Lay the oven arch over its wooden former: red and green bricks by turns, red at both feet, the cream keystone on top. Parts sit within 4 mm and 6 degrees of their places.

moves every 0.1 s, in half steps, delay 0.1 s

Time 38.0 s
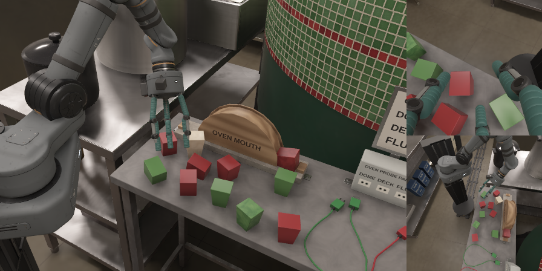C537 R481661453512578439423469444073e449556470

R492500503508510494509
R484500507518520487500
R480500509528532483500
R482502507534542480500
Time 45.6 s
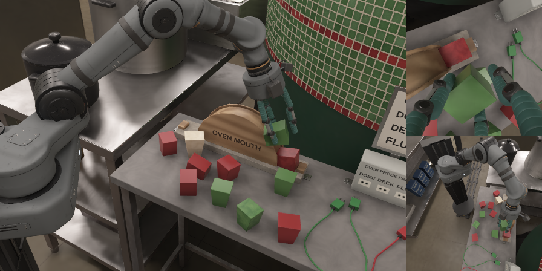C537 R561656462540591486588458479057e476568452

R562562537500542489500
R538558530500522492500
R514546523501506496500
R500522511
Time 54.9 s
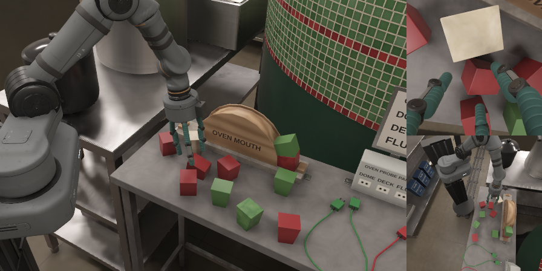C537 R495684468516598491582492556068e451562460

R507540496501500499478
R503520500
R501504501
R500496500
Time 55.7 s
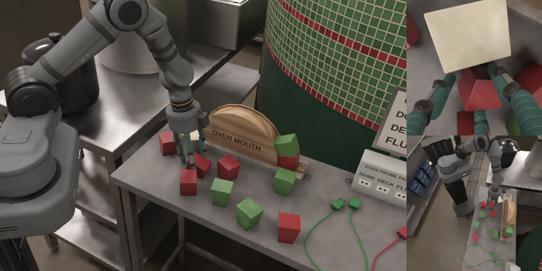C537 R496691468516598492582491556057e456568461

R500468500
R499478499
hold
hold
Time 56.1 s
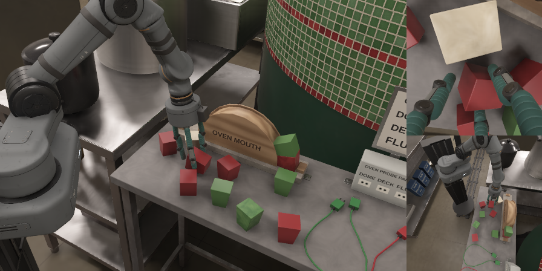C537 R496686468516598492582491556057e454564460

hold
R500472503499496499500
R499444504497488497500
R499422510493470496500
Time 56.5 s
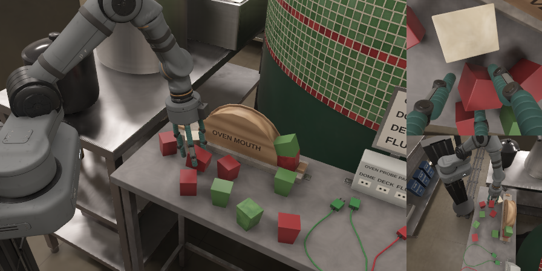C537 R496682468517598491581491558057e453562459

R497414517487450493500
R500412525483438492500
R502416533480434492500
R507418538477432494500
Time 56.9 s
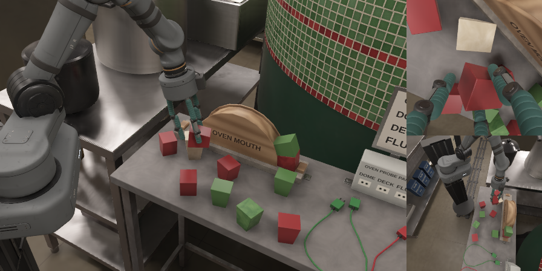C537 R496663472526596490552494585057e442552457

R514422540476432496500
R526426540475432497500
R538430538475432497500
R552438530473432499500
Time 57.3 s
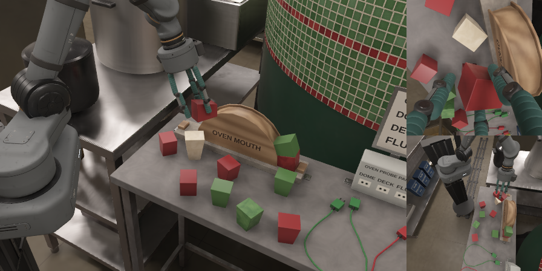C537 R500646481534593488503512599057e436547457

R568446520472434500500
R578456507472434503500
R583464498470434504500
R585472491470434504500
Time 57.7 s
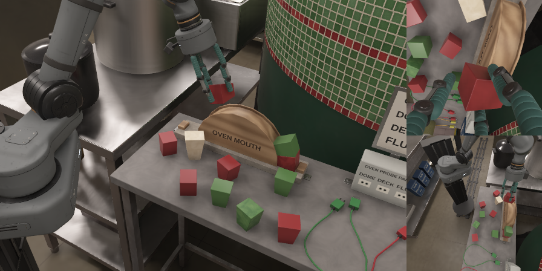C537 R515635484539591487455532583057e443548458

R586478487469434506500
R586484484469434509500
R588490483469434509500
R589500481470434510500
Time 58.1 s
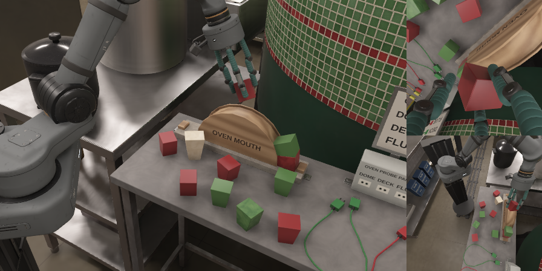C537 R534631481540591484420542543057e457552457

R585508480470434513500
R582520480470434513500
R578530481472436514500
R569544484473438516500
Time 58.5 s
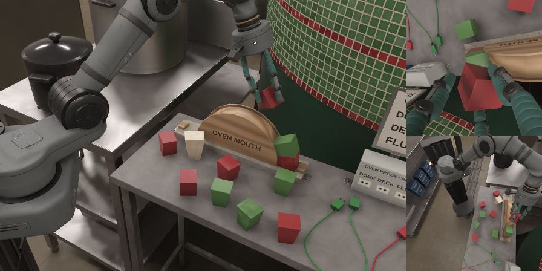C537 R553634477538591482407536490057e474560456

R559558488475442517500
R548572491482454513500
R537578497487468507500
R520566500494484503500
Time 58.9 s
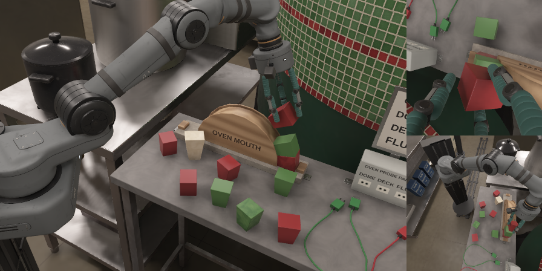C537 R565649474533592480415520451057e489576456

R504548504
R497522503
hold
hold
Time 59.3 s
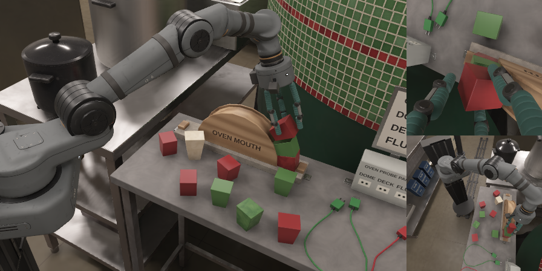C537 R566658474533592480417519447057e492581457

R500498500
hold
R499502501
R497506500500498500500
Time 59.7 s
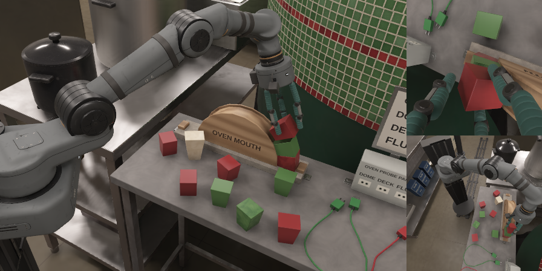C537 R566658474533592481417519447057e492581457

R496510501
R496508501
R496508501
R496508501
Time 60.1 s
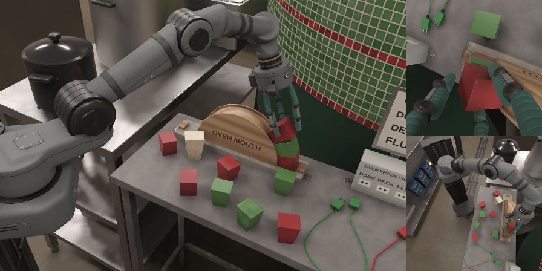C537 R565660474533592481418519446057e492581457

R494508503
R494508503
R496508501
R496506501
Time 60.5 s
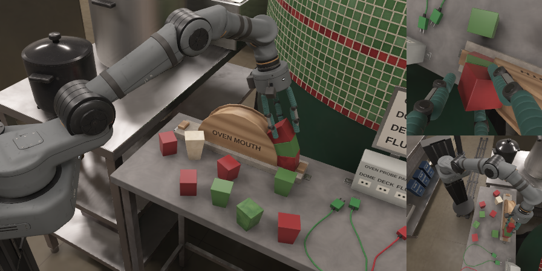C537 R564662475533592481418519446057e491581457

hold
R499504501
hold
hold
R499504501500500500516
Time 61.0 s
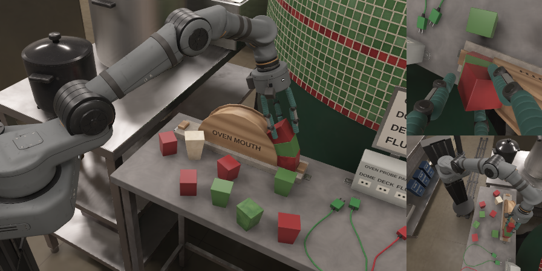C537 R564662475533592481418519447057e491581457

hold
R499502501
R499494501
R493478501
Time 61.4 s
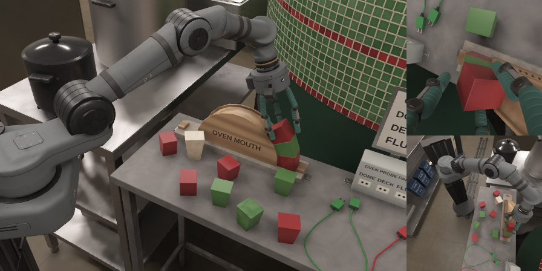C537 R564663475533592481418519447073e491581458

R483460503
R473438499497500497500
R463428489493500493500
R459444468486500483500e434428502
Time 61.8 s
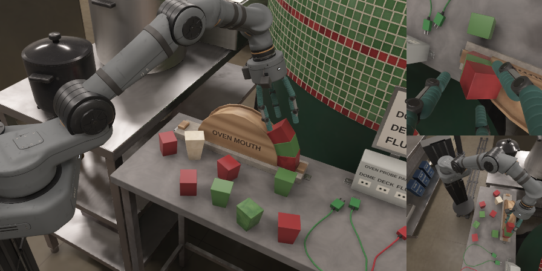C537 R560652475535592480418520446073e488574457

R459470448479500473495e422434507
R457504432476500468500e424452512
R459532425476498465500
R466562438480496466500
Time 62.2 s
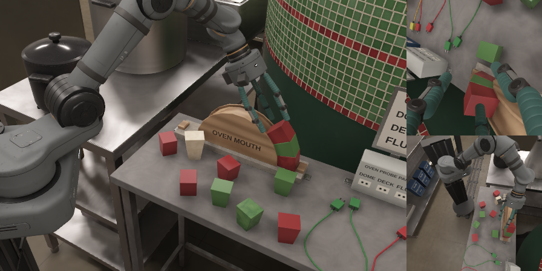C537 R551648463553579468423528442068e472560457

R476584459484496468500
R490596484489496475500
R501598501496496482500
R510582504499496490500
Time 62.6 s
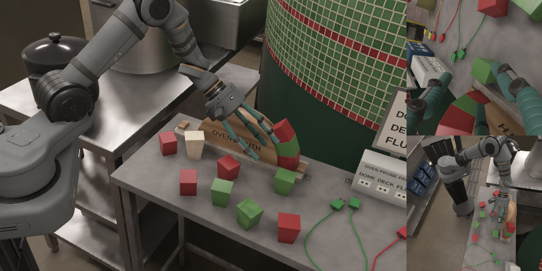C537 R546666456569562464433538436068e470567465

R513560501
R508534500
R503512500
hold
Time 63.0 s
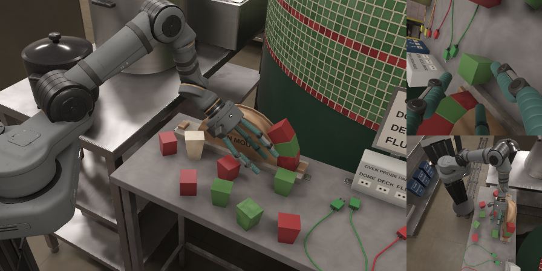C537 R548677456571560464435539435068e475578469

hold
R518514490
R535530481
R549542476
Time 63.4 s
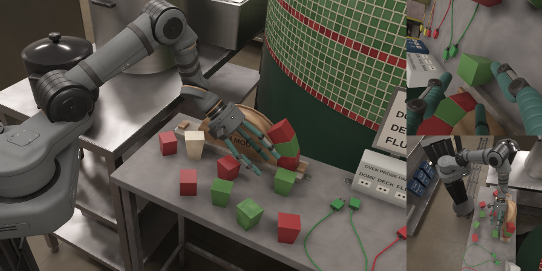C537 R551679455571560464435539435068e477580469

R552544476
R544538479
R531526486501500501478
R514510494
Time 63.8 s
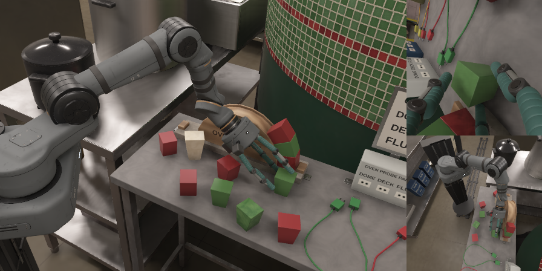C537 R561688450571561464434539435068e486589465

R504500499501498499500
hold
R500496500
R500490500
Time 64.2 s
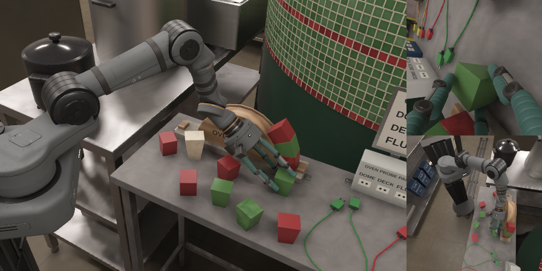C537 R562689450571561465435539435058e487590464

R500482500
R499472501
R497468500
R500478500
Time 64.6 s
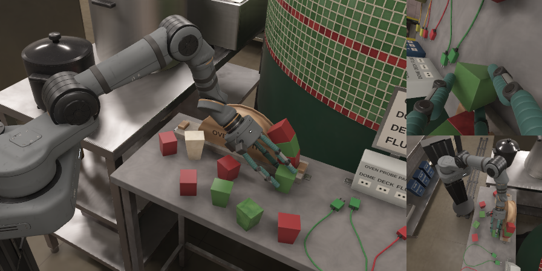C537 R562684450571561465435539435057e486587463

R500492500
hold
hold
R497476497
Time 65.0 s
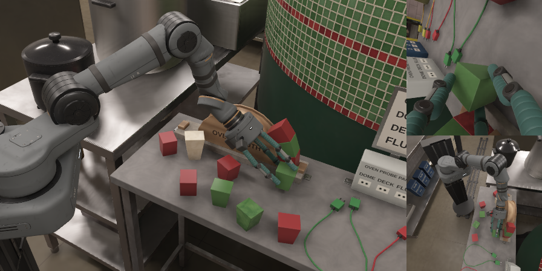C537 R562683450571561465435539435057e485585463

R494448494499500501500
R490424493501504507500
R487408493503506514500
R486398494504506521500
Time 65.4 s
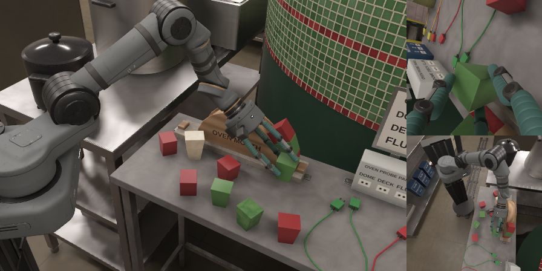C537 R560670449568564464432537437057e482576461

R487394501507506524500
R487394518511506525500
R489400537514504528500
R492420562517502528500
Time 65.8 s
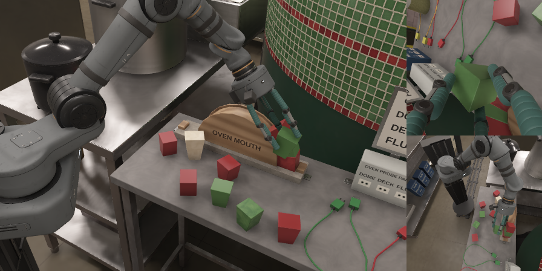C537 R557647450554577466423528442057e475559452

R495444582520502528500
R495474593520500525500
R495504596518500524500
R495532585514500517500
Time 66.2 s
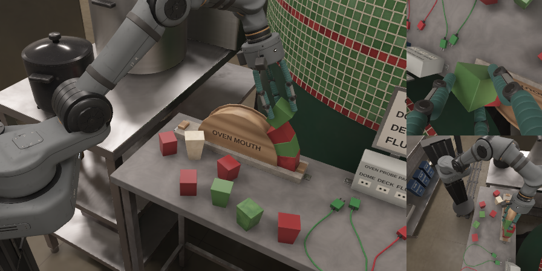C537 R556637467535591477417519447057e479561452

R495550568509500508500
R496550541
R496540521
R499522507
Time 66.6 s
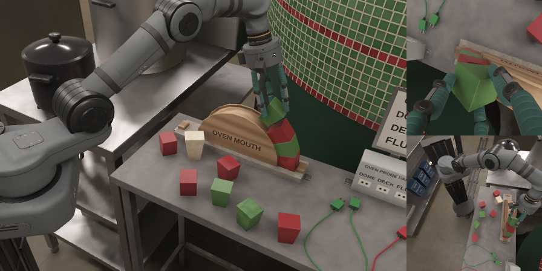C537 R555647480530594481416516448057e485573459

hold
hold
hold
hold
R500502500
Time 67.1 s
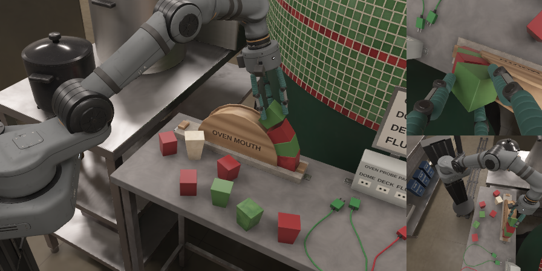C537 R555649480530594481416516448057e485574459

R500508500501498501500
R499510501
R499508501
R497508500
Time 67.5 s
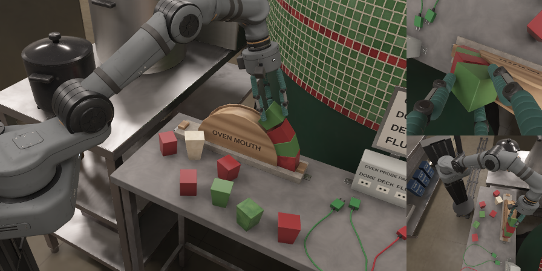C537 R555651480529594482416516448057e486574459

R497510500
R497508500
R497508500
R499508501
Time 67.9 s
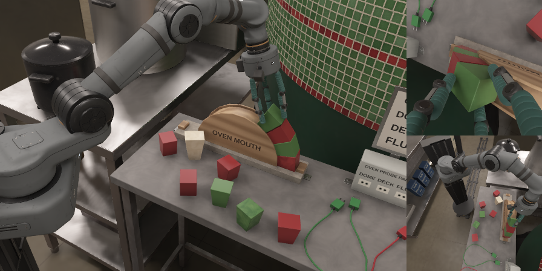C537 R555653480529594482416516448057e486574459

R499508501
hold
hold
R497502500500500500516
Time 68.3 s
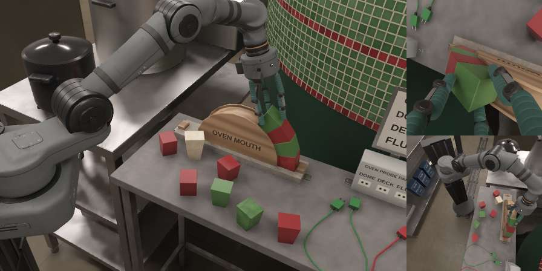C537 R554654480530594482416516448057e486574460

hold
R499500501
R499494501
R493480501
